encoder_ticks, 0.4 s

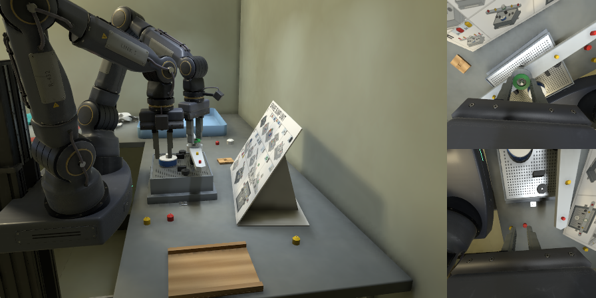R joints -45 1 -17 125 -19 65 -53, 291 -140 171, 0 0 -100, 100 1 0, 22. L joints -32 26 2 102 -19 65 4, 390 37 164, 0 0 -100, -64 -77 0, 36. Torso joints 495. Base. Camera 309 -995 451, 16 94 -30, 99 -17 1
1535,2060,1852,3466,1831,2788,1445,22,1683,2341,2068,3208,1827,2788,2092,36,495,0,0,2048

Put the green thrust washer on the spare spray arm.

1535,2061,1852,3465,1831,2788,1445,22,1671,2349,2045,3224,1832,2762,2093,27,495,0,0,2048
